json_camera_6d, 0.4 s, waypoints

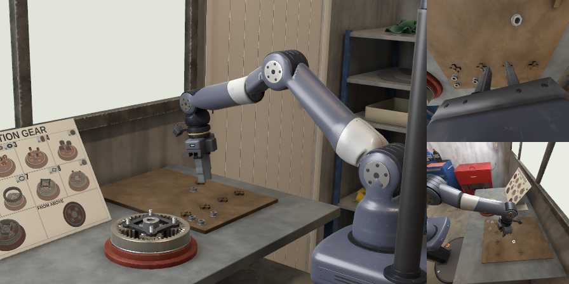R -25 102 1966, 13 98 17, 40 -21 89, 31. Base. Camera 673, 2 -97 -25
{"arm": {"position": [-0.025, 0.102, 1.966], "rotation": [-0.910, 0.045, 0.413, 0.395, -0.211, 0.894], "gripper": 0.031}, "base": [0.000, 0.000, 0.000]}

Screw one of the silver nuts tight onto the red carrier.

{"arm": {"position": [-0.054, 0.097, 2.043], "rotation": [-0.998, 0.010, -0.070, -0.070, -0.249, 0.966], "gripper": 0.031}, "base": [0.000, 0.000, 0.000]}
